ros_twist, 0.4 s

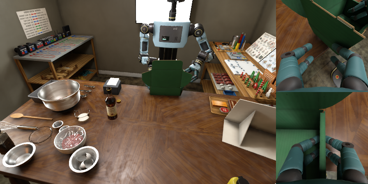R 526 -114 920, 62 5 -78, 8 -100 0, 3, tips 19 -10 129, 19 10 129, -19 9 129, -19 -11 127. L 444 174 990, 55 -46 -70, -64 -77 0, 46, tips 19 31 131, 19 -31 131, -19 -31 131, -19 31 131. Base. Camera 1549 -12 1581, -81 -16 -56, -19 98 -1

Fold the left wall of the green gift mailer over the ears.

right_twist: {linear: {x: 0.000, y: 0.000, z: 0.000}, angular: {x: 0.00, y: 0.00, z: 0.00}}
right_gripper: {position: 0.000}
right_thumb: {thumb_x: 0.000, thumb_y: 0.000, thumb_z: 0.000}
right_index: {index_x: 0.000, index_y: 0.000, index_z: 0.000}
right_middle: {middle_x: 0.000, middle_y: 0.000, middle_z: 0.000}
right_ring: {ring_x: 0.000, ring_y: 0.000, ring_z: 0.000}
left_twist: {linear: {x: 0.062, y: -0.097, z: 0.067}, angular: {x: 0.04, y: 0.08, z: 0.59}}
left_gripper: {position: 0.046}
left_thumb: {thumb_x: -0.002, thumb_y: 0.000, thumb_z: 0.004}
left_index: {index_x: 0.000, index_y: 0.000, index_z: 0.000}
left_middle: {middle_x: 0.000, middle_y: 0.000, middle_z: 0.000}
left_ring: {ring_x: 0.000, ring_y: 0.000, ring_z: 0.000}
cmd_vel: {linear: {x: 0.000, y: 0.000}, angular: {z: 0.000}}
